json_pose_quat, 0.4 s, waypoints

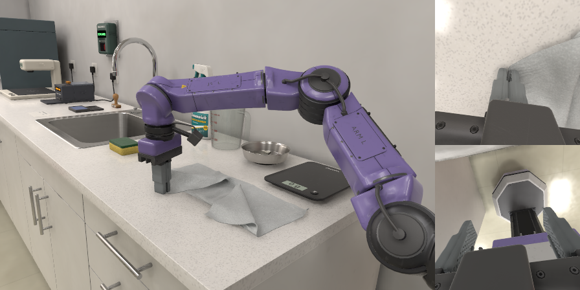R 353 62 1061, 0 0 -100, 0 -100 0, 94. L -45 733 923, 3 1 -100, 96 28 4, 4. Camera -431 117 1238, 64 71 -28, 75 -66 3
{"right": {"position": [0.353, 0.062, 1.061], "rotation": [0.001, -1.000, 0.000, 0.001], "gripper": 0.094}, "left": {"position": [-0.045, 0.733, 0.923], "rotation": [0.009, 0.600, 0.800, 0.015], "gripper": 0.004}}

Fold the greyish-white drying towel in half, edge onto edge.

{"right": {"position": [0.353, 0.063, 1.061]}, "left": {"position": [-0.045, 0.733, 0.927], "rotation": [0.009, 0.597, 0.802, 0.013], "gripper": 0.000}}
